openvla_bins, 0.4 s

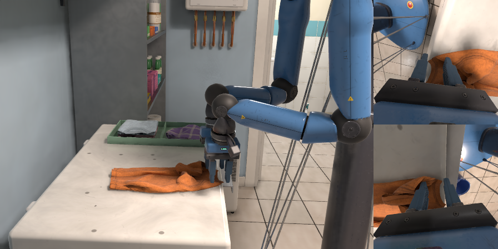R 90 129 1225, -2 98 18, 100 0 9, 36. L 98 157 1131, -4 92 40, -100 0 -9, 36. Base. Camera 502, 2 -96 -29

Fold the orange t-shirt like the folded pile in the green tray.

128 135 130 128 128 128 98 128 135 130 128 128 128 97 128 128 128
